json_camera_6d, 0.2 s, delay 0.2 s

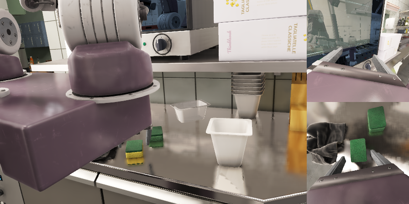R -74 153 970, -6 72 69, 99 -6 16, 94. L -137 -349 882, 88 -13 45, 46 45 -77, 110. Camera 469, -8 -96 -28
{"right": {"position": [-0.074, 0.153, 0.970], "rotation": [-0.155, -0.694, 0.703, 0.986, -0.062, 0.156], "gripper": 0.094}, "left": {"position": [-0.137, -0.349, 0.882], "rotation": [0.098, -0.883, -0.459, 0.456, 0.450, -0.768], "gripper": 0.110}}

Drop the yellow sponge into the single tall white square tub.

{"right": {"position": [-0.070, 0.175, 0.995], "rotation": [-0.155, -0.695, 0.702, 0.986, -0.062, 0.155], "gripper": 0.094}, "left": {"position": [-0.136, -0.349, 0.883], "rotation": [0.098, -0.882, -0.460, 0.456, 0.451, -0.767], "gripper": 0.110}}
